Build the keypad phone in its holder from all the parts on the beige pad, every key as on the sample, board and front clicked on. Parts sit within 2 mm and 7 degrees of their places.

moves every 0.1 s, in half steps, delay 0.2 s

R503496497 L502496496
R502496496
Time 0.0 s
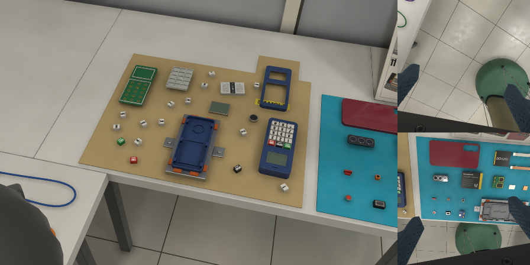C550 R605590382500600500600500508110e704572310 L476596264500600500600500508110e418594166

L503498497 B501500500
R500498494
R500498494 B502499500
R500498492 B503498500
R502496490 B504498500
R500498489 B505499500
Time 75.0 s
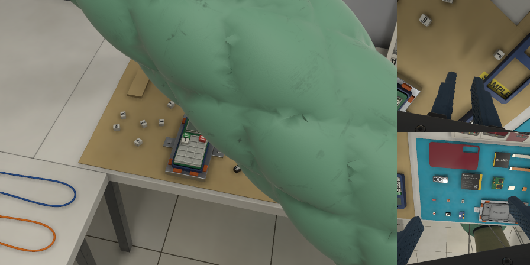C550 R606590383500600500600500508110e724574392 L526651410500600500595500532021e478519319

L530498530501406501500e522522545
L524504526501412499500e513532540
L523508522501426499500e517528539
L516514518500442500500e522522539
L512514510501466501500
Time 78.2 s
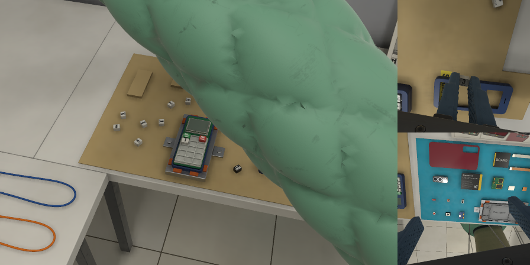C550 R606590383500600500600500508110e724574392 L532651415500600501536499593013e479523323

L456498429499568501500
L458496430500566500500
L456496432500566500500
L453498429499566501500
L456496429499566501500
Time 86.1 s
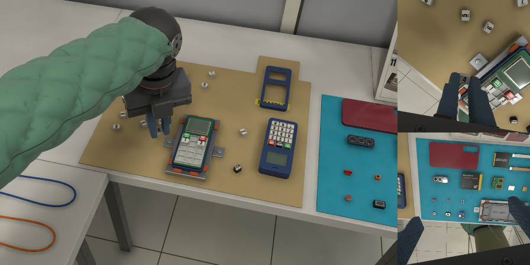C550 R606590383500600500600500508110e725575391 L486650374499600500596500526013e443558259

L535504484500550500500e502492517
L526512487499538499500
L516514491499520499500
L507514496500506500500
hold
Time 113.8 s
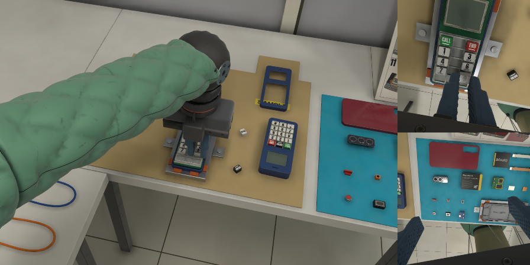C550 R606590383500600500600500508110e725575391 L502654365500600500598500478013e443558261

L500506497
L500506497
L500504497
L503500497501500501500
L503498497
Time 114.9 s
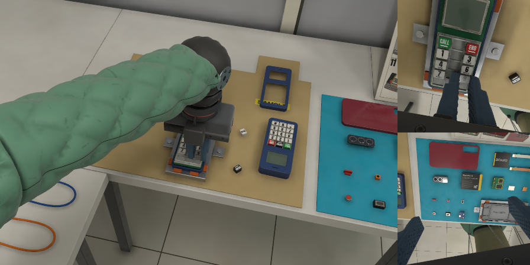C550 R606590383500600500600500508110e725575391 L502656365500600500598500478015e444557262

L502492496
L503482497
L501472504500498500500
L504470531500492500500
L510476564500488500504
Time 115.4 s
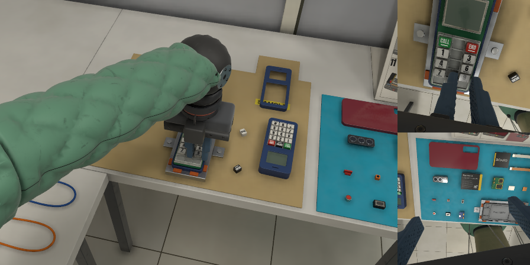C550 R606590383500600500600500508110e725575391 L502655366500600500598500478017e444557261

L517486596500482500500
L520494610500478500500e551434635
L518496617500478500500
L515496614501478499500
L517494612503478500500
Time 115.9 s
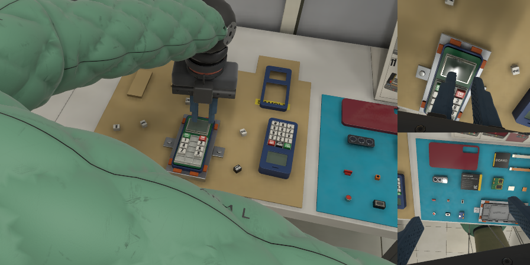C550 R606590383500600500600500508110e725575391 L505651387500600499600500493021e452540283

L518494614503476500500
L517494607503478500500
L514496598503480500500
L511504583503484500500
L509516560500488500500
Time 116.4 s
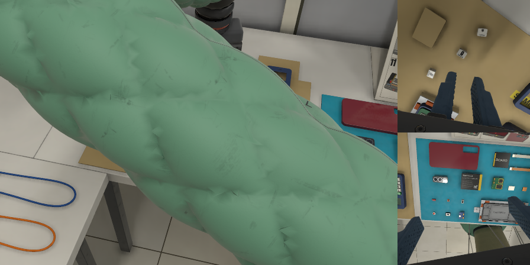C550 R606590383500600500600500508110e725575391 L509651417500600500599500513021e466533312

L503520530500492500500
L501516510
L500508500
hold
hold
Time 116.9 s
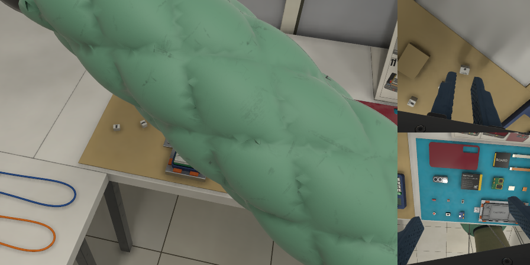C550 R606590383500600500600500508110e724574392 L510656429500600499598500521021e474536324

hold
L502506496501498501500
L502516496
L502522496
L501520499
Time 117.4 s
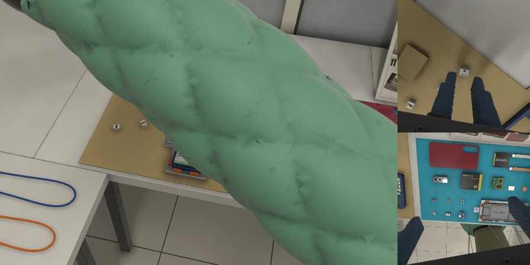C550 R606590383500600500600500508110e725574391 L511658429500600500598500521021e474536325

L501514499
L501506499
hold
hold
L503496497500500500490
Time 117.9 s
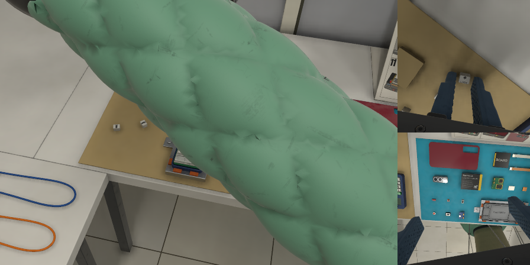C550 R606590383500600500600500508110e725574391 L510662429500600500598500521021e474538327

hold
hold
hold
L500494497
L500482497
L500468494
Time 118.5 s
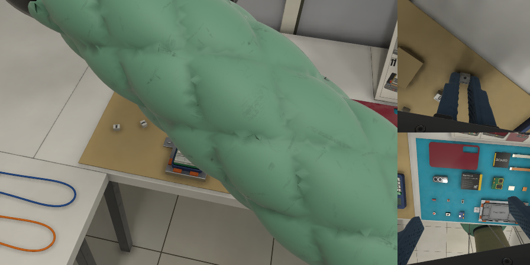C550 R606590383500600500600500508110e725574391 L511662429500600500598500521013e474538327

L498446480500502500500
L492436459500506500500
L483446426500514500500
L476472400500520500500
L471488388500522500500
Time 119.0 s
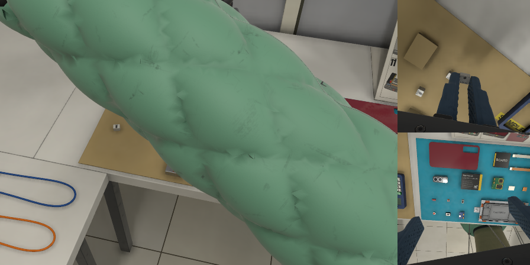C550 R606590383500600500600500508110e724574392 L509651423500600501598500518013e471534320

L471494388500522500500
L472498387499522501500
L471498386499522501500e448544399
L472496387499520501500e449558395
L472496390497520500500
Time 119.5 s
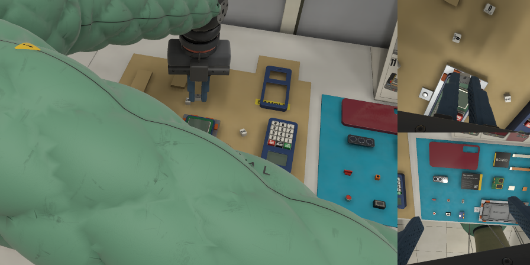C550 R606590383500600500600500508110e725575391 L502649394500600501600500498013e456537292

L474498401497518500500
L478500414499516501500
L483506431499512501500
L488512449499510501500
L493516471
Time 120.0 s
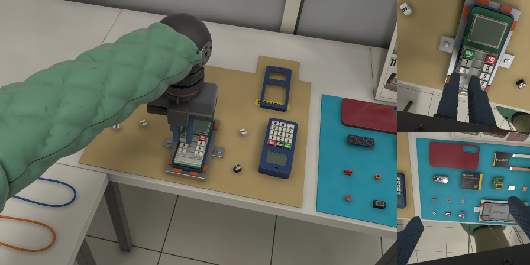C550 R606590383500600500600500508110e725575391 L495650368500600501598500481013e443558260

L498516486
hold
L500500494
hold
hold
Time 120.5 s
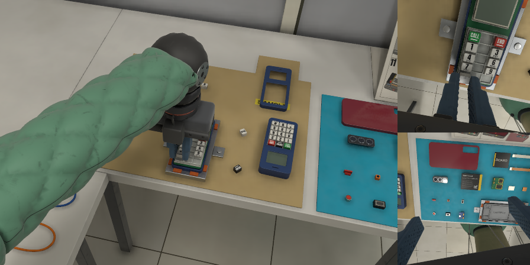C550 R606590383500600500600500508110e725575391 L494654364500600500598500478013e441571252

L500498497
L502500496
L502502496
L502506496
L499506496
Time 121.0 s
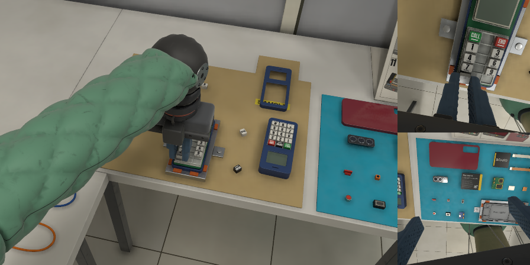C550 R606590383500600500600500508110e725575391 L494654364500600500598500478013e441571252

L499504496
hold
L502498496
hold
hold
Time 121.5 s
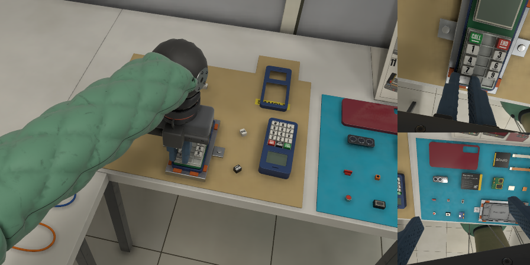C550 R606590383500600500600500508110e725575391 L494656364500600500598500478013e441570253

L500498494500502500504
hold
hold
L502496496
L500488497
